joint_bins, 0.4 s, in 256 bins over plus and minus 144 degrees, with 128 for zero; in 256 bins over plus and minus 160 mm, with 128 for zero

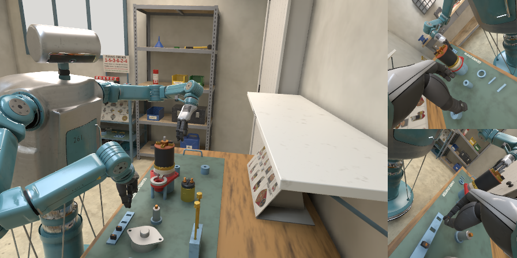R joints 47 54 -38 120 90 -78 -40, 404 -185 871, 0 1 -100, 1 100 1, 0, tips 15 36 124, 16 55 125, 6 44 63. L joints 90 51 -69 92 114 -81 -55, 500 207 973, 0 0 -100, 9 100 0, 71, tips 16 -4 124, 24 -90 125, 7 -90 125. Torso joints 239. Base. Camera 689 -817 1327, -13 95 -30, 99 15 4

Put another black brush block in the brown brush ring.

139 118 125 128 127 122 140 0 128 128 128 128 128 128 128 128 128 128 128 128 128 128 128 128 189 128 128 128 128 128 128 128 128 128 128 128 128 128
